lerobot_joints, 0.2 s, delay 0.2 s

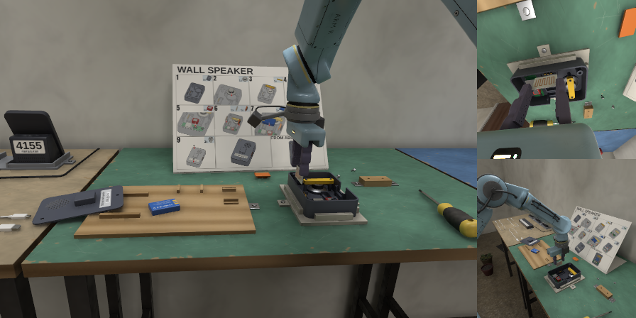R joints -3 39 -16 94 -1 57 69, 604 -69 888, 1 0 -100, 98 -22 1, 39. Torso joints 458. Base. Camera 79 264 1091, 89 -34 -31, -35 -94 3
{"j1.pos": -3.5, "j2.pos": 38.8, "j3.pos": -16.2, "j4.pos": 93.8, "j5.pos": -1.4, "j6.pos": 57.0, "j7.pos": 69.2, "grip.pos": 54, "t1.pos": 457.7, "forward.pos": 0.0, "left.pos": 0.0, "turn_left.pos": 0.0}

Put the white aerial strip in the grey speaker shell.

{"j1.pos": -3.4, "j2.pos": 39.2, "j3.pos": -16.6, "j4.pos": 93.9, "j5.pos": -1.0, "j6.pos": 57.0, "j7.pos": 70.1, "grip.pos": 41, "t1.pos": 457.7, "forward.pos": -0.1, "left.pos": 0.0, "turn_left.pos": 0.0}
